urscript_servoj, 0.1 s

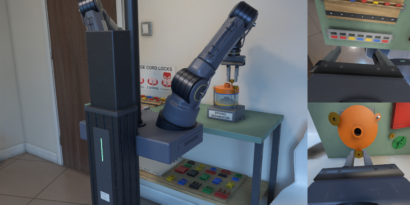R joints 11 33 29 82 -36 77 -156, 518 -195 185, 0 1 -100, -4 100 1, 26. L joints 11 0 -16 105 -19 67 -20, 332 415 197, 0 0 -100, 0 -100 0, 110. Torso joints 477. Base. Camera -914 -741 442, 78 57 -24, 58 -81 -2
servoj([0.1846, 0.5844, 0.5033, 1.4315, -0.6211, 1.3358, -2.7250]) # right
rq_move(194) # right
servoj([0.1897, 0.0034, -0.2734, 1.8383, -0.3400, 1.1609, -0.3480]) # left
rq_move(0) # left
set_torso([0.477])
set_base([0.000, 0.000, 0.0000])

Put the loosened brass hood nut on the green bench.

servoj([0.1328, 0.5561, 0.4501, 1.4108, -0.5856, 1.3570, -2.4492]) # right
rq_move(216) # right
